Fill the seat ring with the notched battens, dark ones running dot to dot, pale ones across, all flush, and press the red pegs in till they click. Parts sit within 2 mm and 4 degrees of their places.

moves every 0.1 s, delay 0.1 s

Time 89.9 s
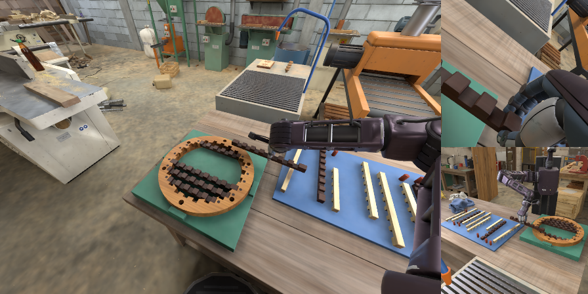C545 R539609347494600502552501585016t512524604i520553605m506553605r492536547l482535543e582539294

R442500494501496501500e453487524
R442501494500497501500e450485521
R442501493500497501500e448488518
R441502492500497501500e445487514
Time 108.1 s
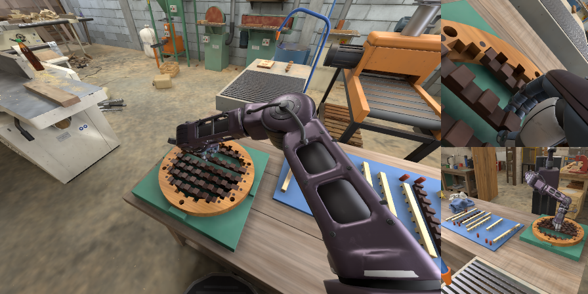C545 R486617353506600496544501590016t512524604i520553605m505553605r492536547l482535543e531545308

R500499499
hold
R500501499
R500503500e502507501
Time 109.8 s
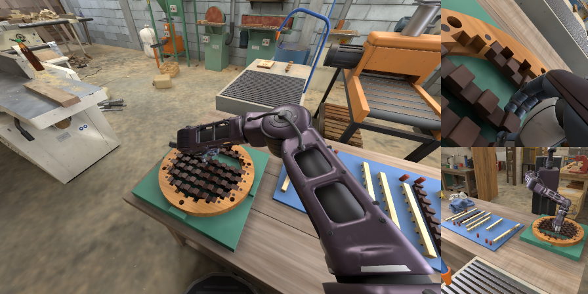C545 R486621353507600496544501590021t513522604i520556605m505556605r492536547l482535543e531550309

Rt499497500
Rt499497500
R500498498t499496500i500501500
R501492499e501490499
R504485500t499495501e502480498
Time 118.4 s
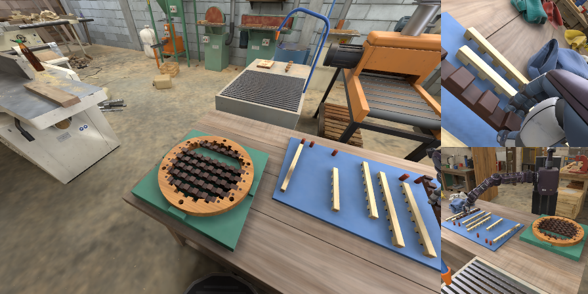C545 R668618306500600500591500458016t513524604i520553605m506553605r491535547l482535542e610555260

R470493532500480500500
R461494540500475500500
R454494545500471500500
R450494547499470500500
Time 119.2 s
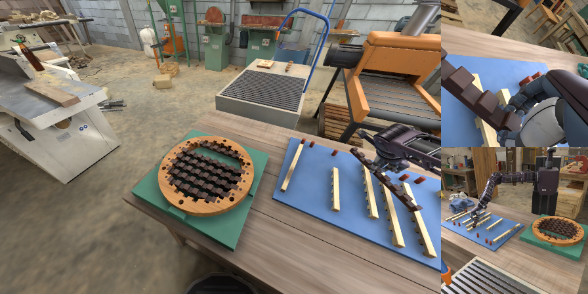C545 R633614338502600499596499527016t513524604i520553605m506553605r491535547l482535542e607551266

R442496536500475500500
R439496534500476500500e487493522
R438496531500478500500
R437495528500480500500
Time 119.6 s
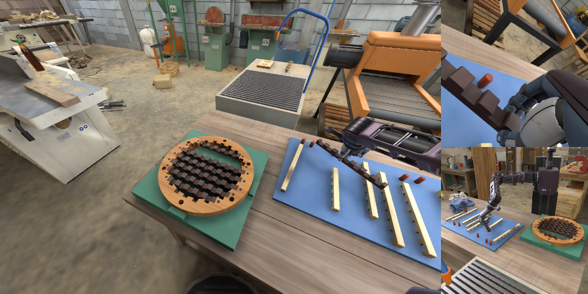C545 R611614352503600499582499557016t513524604i520553605m506553605r491535547l482535542e602549274

R436496525500481500500
R435496522500482499500
R433496519500483499500e478494525
R432496516500485499500e475493526
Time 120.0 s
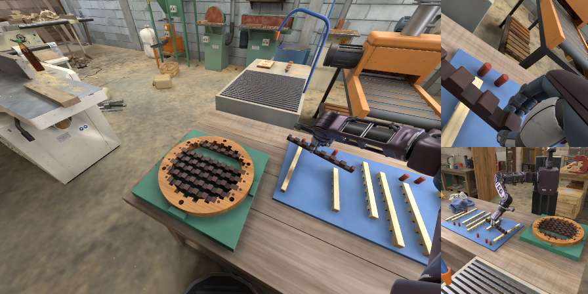C545 R585612361504600499566498575016t513524604i520553605m506553605r491535547l482535542e595548284

R432495514500487500500e473495526
R432496511500489500500e471496525
R431496508500490500500
R431496505500491499500
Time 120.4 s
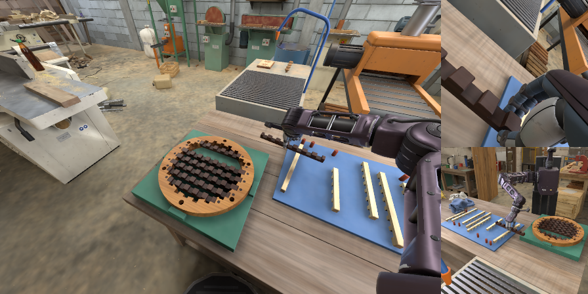C545 R559611366505600500553498585016t513524604i520553605m506553605r491535547l482535542e584546294

R430496502500492499500
R430496500500494500500e459494522
R430497498500495500500e452487521
R430497496e448485518
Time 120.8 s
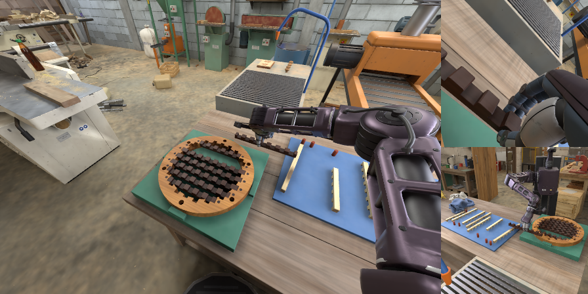C545 R532610367505600500545498589016t513524604i520553605m506553605r491535547l482535542e568544303

R431498493500498499500e445488515
R431500491e443496513
R434503489e446501509
R440505489500501500500e448500504
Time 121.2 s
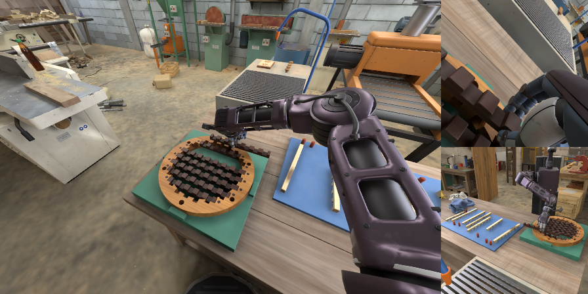C545 R506610364507600500544497590016t513524604i520553605m506553605r491535547l482535542e546542308

R450505489t501508498i500496499m499495497r500501500e453501502
R463505492
R475506493500501500500
R487504496
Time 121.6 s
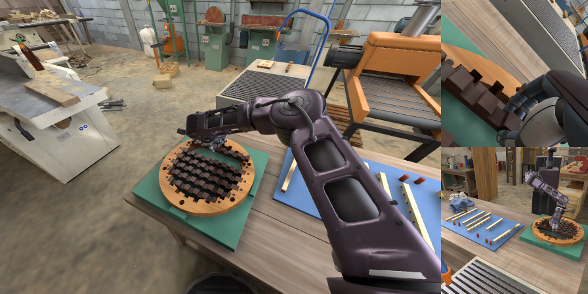C545 R490613361507600500545497589016t513524604i520553605m505553604r491536547l482535542e532543308

hold
R499500499
hold
hold
hold
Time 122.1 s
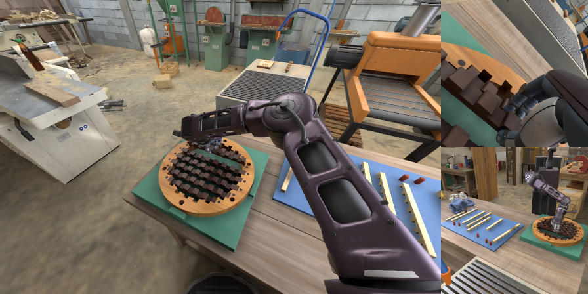C545 R489614361507600500545497589016t513524604i520553605m505553604r491536547l482535542e531544308

R500499499
R501499499
hold
Rm500496499
hold
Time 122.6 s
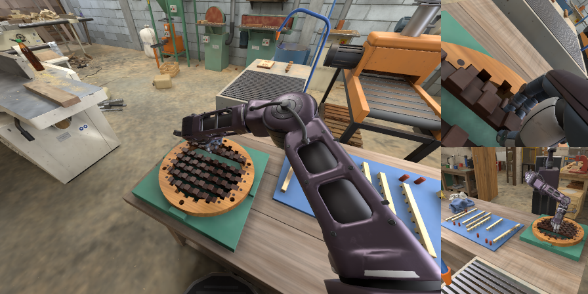C545 R489614361507600500545497589016t513524604i520553605m505553604r491536547l482535542e531544308

hold
R500502499500499502500
R500503499500498504500
R500503499
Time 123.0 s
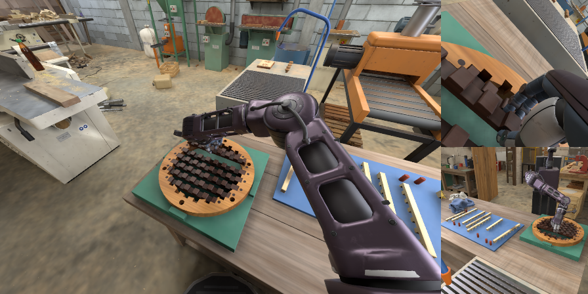C545 R490614361504600500544498590016t513524604i520553605m505553605r491536547l482535542e533544309

hold
hold
hold
R499500500499501498500
R498500500499501497500
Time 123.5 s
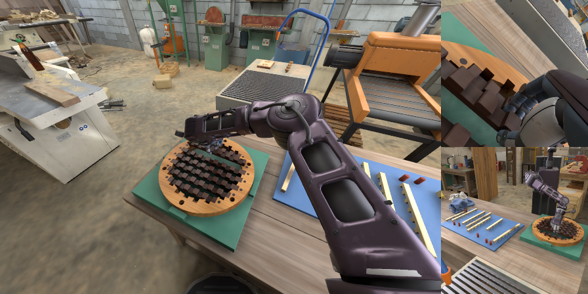C545 R490615361503600500544499590016t513524604i520553605m505553605r491536547l482535542e533545309

R498502499
R499502499
R500503499
R500503499
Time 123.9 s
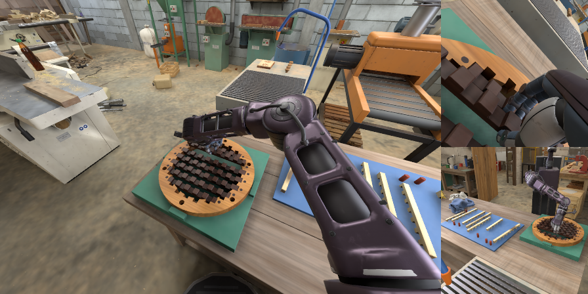C545 R489616361506600499545499590016t513524604i520553605m505553605r491536547l482535542e531546309

R499502499
hold
hold
hold
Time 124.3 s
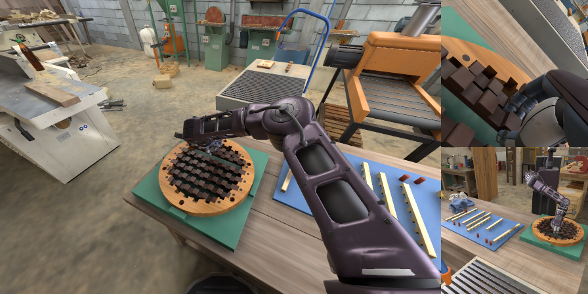C545 R489617361506600499545499590016t513524604i520553605m505553605r491536547l482535542e531546309

R500500499
hold
R500501499
hold
hold
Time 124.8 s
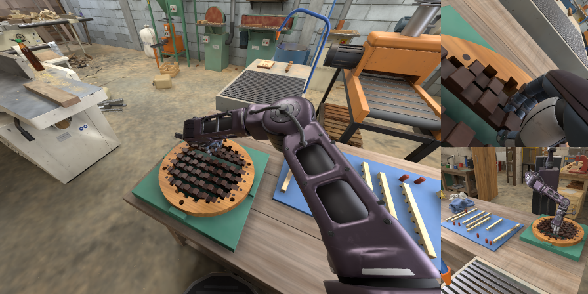C545 R489617361506600499545499590016t513524604i520553605m505553605r491536547l482535542e531547309

hold
R499501499500500499500e500507501
R499503499499500498500t500506499i499497499m500497499e498509501
Rt500502500i500499500m500499500e498508501
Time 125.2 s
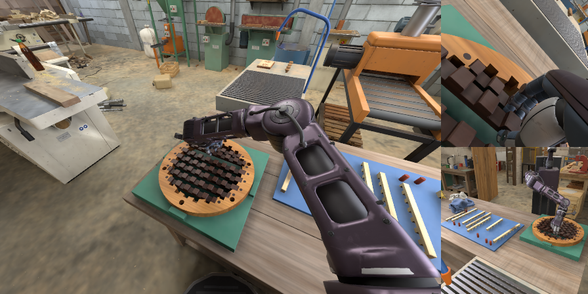C545 R489618361507600498545499589016t513524604i520553605m505553605r491536547l482535542e531548309

Rt500499500i500501500m500501500
Rt500497500i500503500m500503500
Ri500503500
Rm500502500
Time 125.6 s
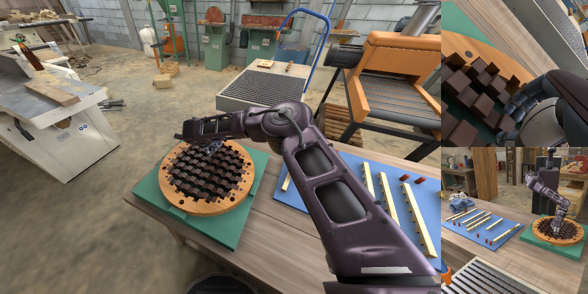C545 R489618361507600498545499590022t513521604i520556605m505556605r491536547l482535542e531549309

Ri500502500m500502500r500499504l500499503
Rr500499503
Rl501498505
Rm500501500r500500502
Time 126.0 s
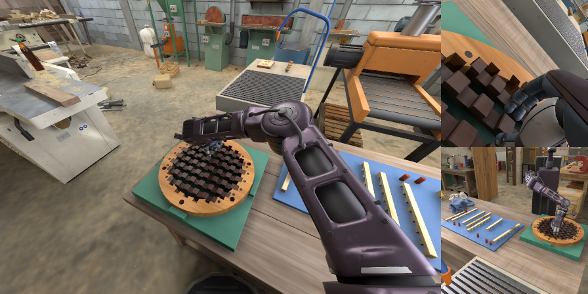C545 R489618361507600498545499589024t513521604i520557605m505557605r491535550l482534546e531549309

hold
Rm500501500l500500501
Rm500502500r500500501
hold
R500496499t500501500i500499500m500500501r500498503l500500502
R500490499r500499503
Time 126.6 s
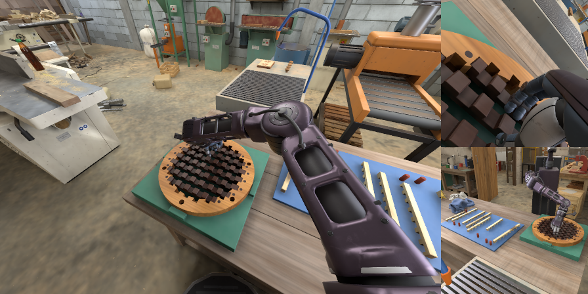C545 R489618361507600498545499590024t513521604i520558605m505558605r492535552l482533548e531548309

R499484499
R499482499m500499500e499484498
R500486499r500500501
R500493499
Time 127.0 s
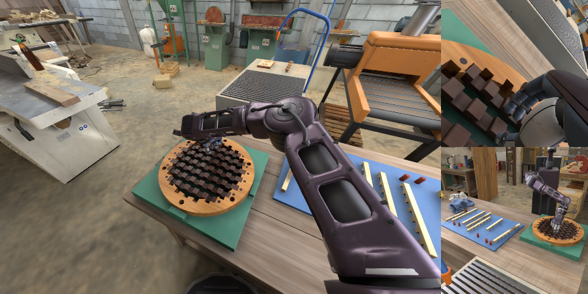C545 R489612361507600498545499590023t513522604i520557605m505557606r492534555l482533550e531544308

hold
hold
R499499499
hold
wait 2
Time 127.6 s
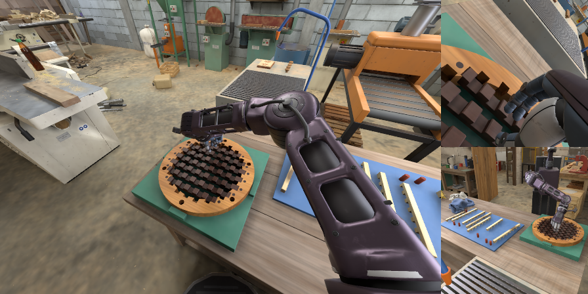C545 R489611361507600498545499590023t513522604i520557605m505557606r492534556l482533550e531543308

R499499499
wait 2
B498497500
B494487500
B488474500
B481461500
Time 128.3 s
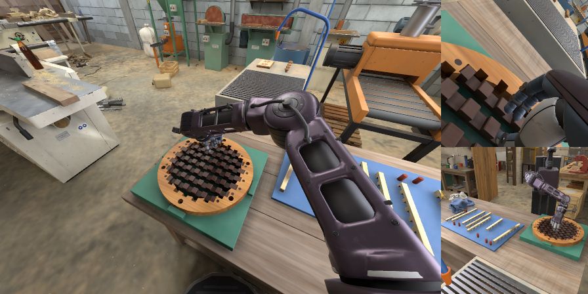C545 R490611360508600498545499589023t513522604i520557605m505557606r492534556l482533550e533543307

B476452499
B473446499
B473445500
B474447500
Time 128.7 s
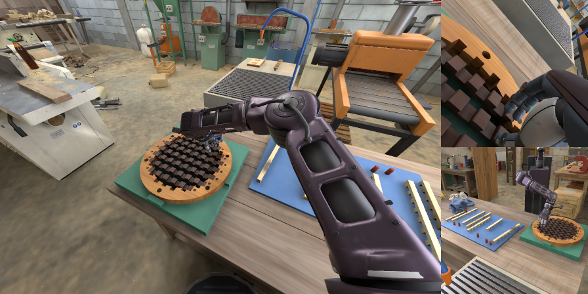C545 R489611361507600498545499590023t513522604i520557605m505557606r492534556l482533550e531543309

B477452500
B481462499
B487474500
B493487500
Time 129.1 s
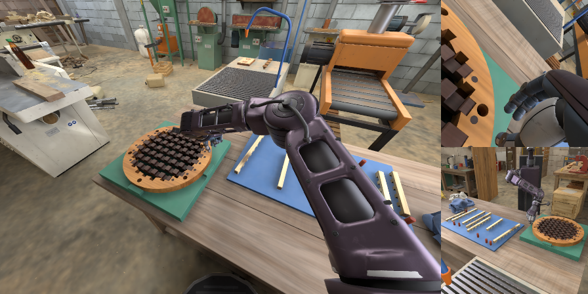C545 R488611361507600498544499590023t513522604i520557605m505557606r492534556l482533550e530544309

hold
hold
hold
hold
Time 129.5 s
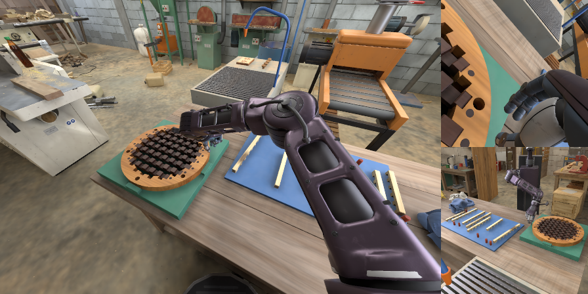C545 R489611361507600498545499590023t513522604i520557605m505557606r492534556l482533550e532543308

hold
hold
hold
hold
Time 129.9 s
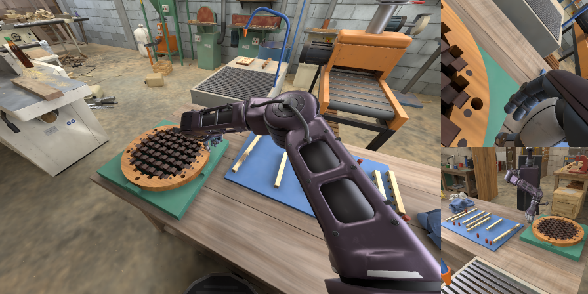C545 R489611361507600498545499590023t513522604i520557605m505557606r492534556l482533550e531543308

hold
R506494498500497500500e508491499
R515490497500493500500e520484498
R530492496501487501500e539481497
R542499494500482501500
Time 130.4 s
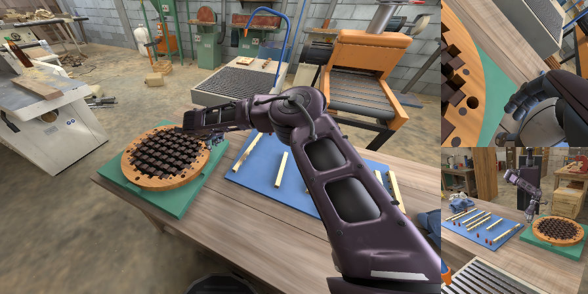C545 R493609360507600498539499592023t513522604i520557605m505557606r492534556l482533550e538539308

R555503493500477501500
R563505492500474501500
R567505491500471502500
R566505490499471502500e582513466
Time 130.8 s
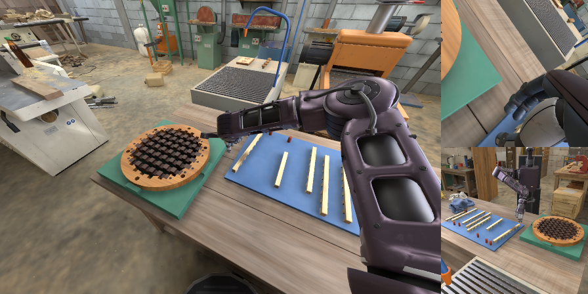C545 R514610358506600501508499600023t513522604i520557605m505557606r492534556l482533550e567537301

R566505490499471501500e574519461
R566506491499472501500e563518458
R562505492500473501500e548512461
R557505493500475501500
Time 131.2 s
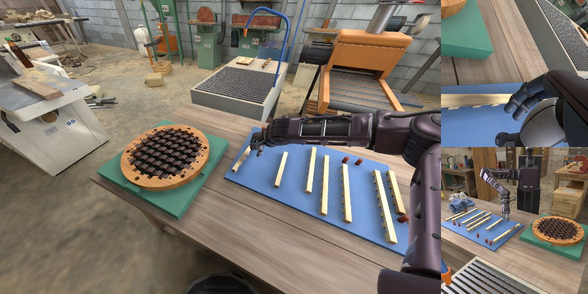C545 R540613354503600501470500595023t513522604i520557605m505557606r492534556l482533550e592543286

R553504494500477500500e528514471
R552504495500477500500e525526473
R552504494499477500500e520531477
R557505492499475500500
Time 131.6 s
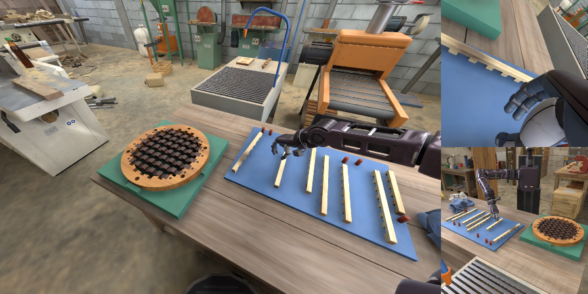C545 R561615352501600502442500581023t513522604i520557605m505557606r492534556l482533550e602552275

R560505492499473500500
R556505492499473501500
R546505494499477501500
R532508495500484500500
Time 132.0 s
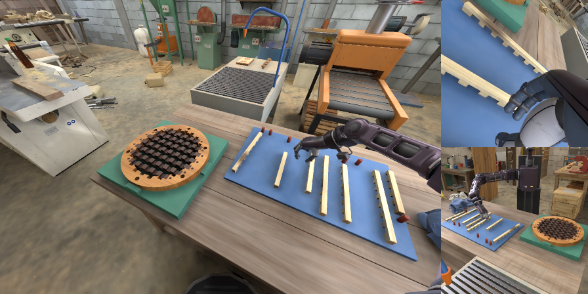C545 R584617349499600500418500557023t513522604i520557605m505557606r492534556l482533550e602559274

R520511497500490499500
R510509498500495499500
hold
hold
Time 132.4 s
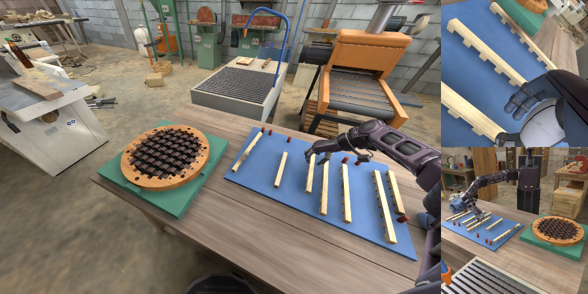C545 R592620348499600500412500547023t513522604i520557605m505557606r492534556l482533550e600562277

R499499499
hold
R500502499
R500507499
R501512499500499499500
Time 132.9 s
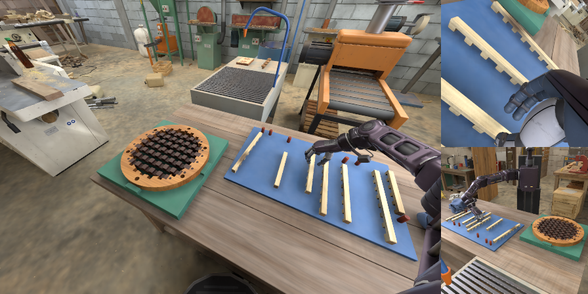C545 R592621348500600500412500547023t513522604i520557605m505557606r492534556l482533550e600563277

R500513499
R499512499
R499509500
R499506500t500505500i500495500m500494500
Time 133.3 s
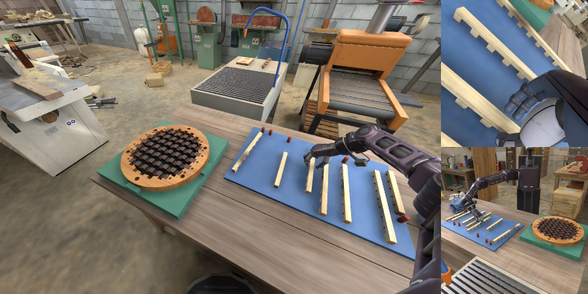C545 R592626348501600500411501546023t513522604i520557605m505557606r492534556l482533550e599565278

R499503499
Rt500505500i500495500m500494500
Rt500504500i500495500m500494499
Rt500501500i500498500m500498499
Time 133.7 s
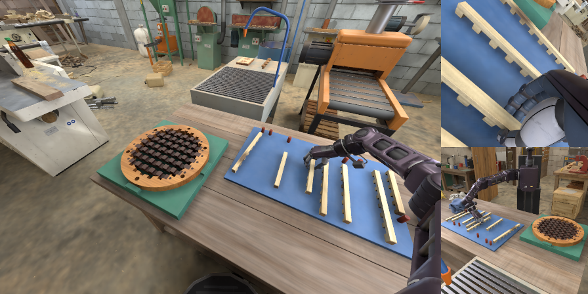C545 R592628348501600500411501546014t513525605i520552606m505552606r492534556l482533550e599566278

Rt500506498i499498499m500497498r500500499l501500499
Rt501511497i499497499m500496498r500500497l501500498
Rt501511496i499496498
Rt501511497i499495498m500494498r500500497l500500498
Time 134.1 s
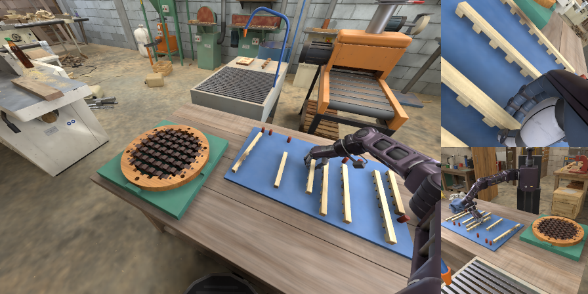C545 R592628348501600500411501546012t513526605i520551606m505551606r492534554l482533549e599566278

Rl500500498
R499498499r500500498
R499496499r500500498l501501498
R499492499
